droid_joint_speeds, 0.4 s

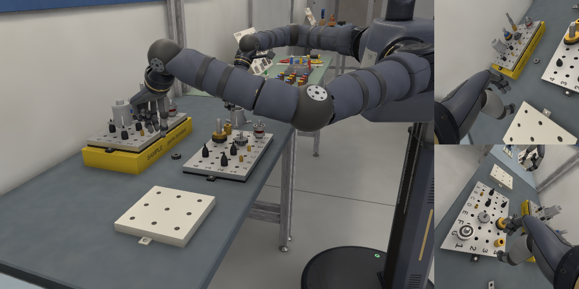R joints 92 48 -91 108 90 -53 1, 521 -100 132, 1 0 -100, 51 86 0, 46, tips 15 17 124, 24 78 125, 6 78 125, -10 40 66, -21 39 59. L joints 80 39 -52 56 85 -80 -33, 690 299 191, 0 0 -100, -70 71 0, 31, tips 15 -23 124, 24 -69 125, 6 -70 125, -10 -40 66, -22 -39 59. Torso joints 679. Base. Camera 424 1098 504, 13 -91 -40, -99 -12 -4

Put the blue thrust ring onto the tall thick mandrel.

[-0.17, 0.75, 0.04, 0.46, 0.09, 0.05, -0.36, 0.49, 0.000, -0.010, 0.000, 0.000, 0.000, 0.000, 0.000, 0.001, 0.000, 0.000, 0.000, 0.002, 0.000, 0.000, 0.000, 0.00, 0.00, 0.00, 0.00, 0.00, 0.00, 0.00, 0.67, 0.000, 0.000, 0.000, 0.000, 0.000, 0.000, 0.000, 0.000, 0.000, 0.000, 0.000, 0.000, 0.000, 0.000, 0.000, 0.000, 0.000, 0.000, 0.000]
